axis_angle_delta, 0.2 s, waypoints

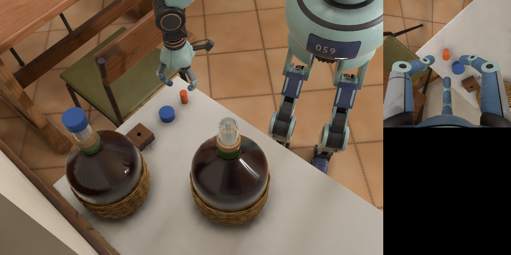R 283 -392 111, -1 1 -100, 100 -2 -1, 56, tips 0 -36 146, 31 18 146, -31 18 146. Base. Camera 939 -53 980, -49 -25 -84, -32 94 -9

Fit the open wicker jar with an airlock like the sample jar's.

position: -0.2 -0.1 -2.1; rotation: -0.80 -0.41 -0.44 0.3; index: 0.0 0.0 0.0; middle: 0.0 0.0 0.0
base: 0.0 0.0 0.0
